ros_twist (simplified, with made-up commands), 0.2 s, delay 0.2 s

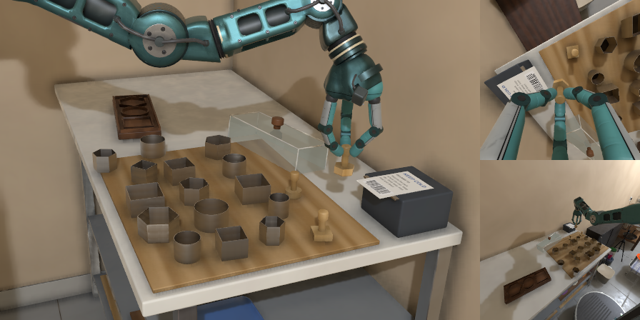R 673 -171 153, 0 0 -100, -61 79 0, 13, tips 0 -15 152, 13 8 152, -13 7 152. Camera 194 -1006 541, 30 87 -40, 95 -31 2

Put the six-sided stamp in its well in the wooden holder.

twist: {linear: {x: 0.020, y: 0.085, z: 0.000}, angular: {x: 0.00, y: 0.00, z: 0.13}}
gripper: {position: 0.000}
thumb: {thumb_x: 0.000, thumb_y: 0.000, thumb_z: 0.000}
index: {index_x: 0.000, index_y: 0.000, index_z: 0.000}
middle: {middle_x: 0.000, middle_y: 0.000, middle_z: 0.000}
